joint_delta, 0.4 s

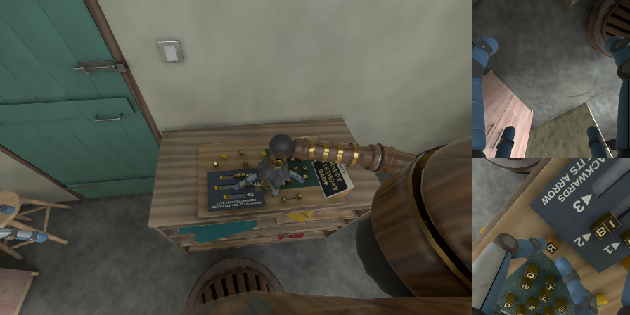R joints 75 66 -117 131 54 -87 72, 442 -271 63, 1 0 -100, 99 -16 1, 28, tips 0 -24 179, 146 0 157, 0 24 179, -146 0 158. L joints -73 -66 103 133 80 -115 110, 365 555 300, 0 0 -100, 0 -100 0, 195, tips 0 110 179, 110 0 179, 0 -110 179, -110 0 179. Torso joints 412. Base. Head -16 55. Camera 103 -19 846, 55 -16 -82, -28 -96 0

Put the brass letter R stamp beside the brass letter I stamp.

R500488481479481514493477t500506500i500500500m500494499r500500500 B500500500 E501500
